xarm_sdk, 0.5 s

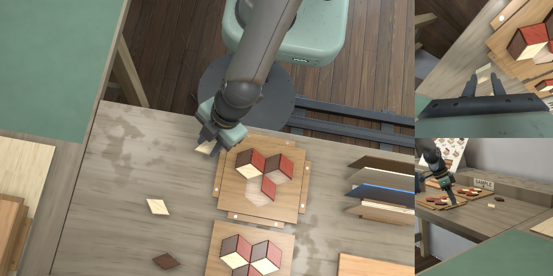R 440 -79 55, 30 -23 -93, 61 79 1, 33. Camera 700 -30 990, -28 -6 -96, -19 98 0
arm.set_servo_cartesian([439.9, -78.9, 55.0, 179.7, 22.2, 142.5])
arm.set_gripper_position(252)

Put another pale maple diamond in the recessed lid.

arm.set_servo_cartesian([509.8, 23.3, 64.8, 179.9, 22.2, 126.8])
arm.set_gripper_position(167)
